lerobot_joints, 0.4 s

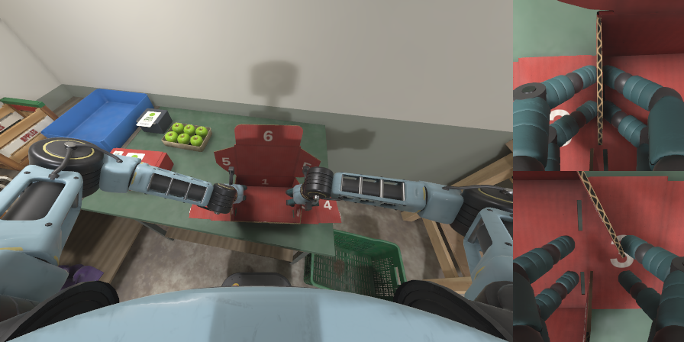R joints 58 51 -91 119 -134 74 -13, 406 -165 44, 24 -1 -97, -4 -100 1, 38, tips 19 -28 131, 19 26 130, -19 27 130, -19 -27 130. L joints 80 30 -122 112 -153 64 15, 452 82 32, 54 -5 -84, -9 -100 0, 0, tips 19 7 128, 19 -7 128, -19 -6 129, -19 7 129. Torso joints 770. Base. Head 0 55. Camera 124 0 639, 57 0 -82, 0 -100 0
{"right_j1.pos": 58.4, "right_j2.pos": 51.4, "right_j3.pos": -91.0, "right_j4.pos": 119.3, "right_j5.pos": -134.3, "right_j6.pos": 74.4, "right_j7.pos": -13.3, "right_grip.pos": 34, "right_thumb_x.pos": 18.6, "right_thumb_y.pos": -27.6, "right_thumb_z.pos": 130.6, "right_index_x.pos": 18.6, "right_index_y.pos": 26.5, "right_index_z.pos": 130.5, "right_middle_x.pos": -18.6, "right_middle_y.pos": 26.9, "right_middle_z.pos": 130.4, "right_ring_x.pos": -18.6, "right_ring_y.pos": -27.0, "right_ring_z.pos": 130.4, "left_j1.pos": 79.6, "left_j2.pos": 29.9, "left_j3.pos": -122.2, "left_j4.pos": 112.2, "left_j5.pos": -153.1, "left_j6.pos": 63.5, "left_j7.pos": 15.1, "left_grip.pos": 0, "left_thumb_x.pos": 18.6, "left_thumb_y.pos": 7.2, "left_thumb_z.pos": 128.5, "left_index_x.pos": 18.6, "left_index_y.pos": -6.9, "left_index_z.pos": 128.2, "left_middle_x.pos": -18.6, "left_middle_y.pos": -6.5, "left_middle_z.pos": 128.7, "left_ring_x.pos": -18.6, "left_ring_y.pos": 7.4, "left_ring_z.pos": 129.1, "t1.pos": 769.8, "forward.pos": 0.0, "left.pos": 0.0, "turn_left.pos": 0.0, "pan.pos": -0.1, "tilt.pos": 54.9}

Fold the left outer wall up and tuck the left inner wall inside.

{"right_j1.pos": 58.0, "right_j2.pos": 49.9, "right_j3.pos": -91.2, "right_j4.pos": 118.1, "right_j5.pos": -135.1, "right_j6.pos": 74.4, "right_j7.pos": -12.7, "right_grip.pos": 27, "right_thumb_x.pos": 18.6, "right_thumb_y.pos": -23.9, "right_thumb_z.pos": 130.9, "right_index_x.pos": 18.6, "right_index_y.pos": 21.8, "right_index_z.pos": 130.9, "right_middle_x.pos": -18.6, "right_middle_y.pos": 22.0, "right_middle_z.pos": 130.8, "right_ring_x.pos": -18.6, "right_ring_y.pos": -22.0, "right_ring_z.pos": 130.8, "left_j1.pos": 79.3, "left_j2.pos": 29.4, "left_j3.pos": -122.4, "left_j4.pos": 111.3, "left_j5.pos": -152.8, "left_j6.pos": 63.1, "left_j7.pos": 14.7, "left_grip.pos": 0, "left_thumb_x.pos": 18.6, "left_thumb_y.pos": 2.4, "left_thumb_z.pos": 126.6, "left_index_x.pos": 18.6, "left_index_y.pos": 3.1, "left_index_z.pos": 123.8, "left_middle_x.pos": -18.6, "left_middle_y.pos": 6.7, "left_middle_z.pos": 121.5, "left_ring_x.pos": -18.6, "left_ring_y.pos": -7.5, "left_ring_z.pos": 121.2, "t1.pos": 769.5, "forward.pos": 0.0, "left.pos": 0.0, "turn_left.pos": 0.0, "pan.pos": -0.2, "tilt.pos": 54.9}
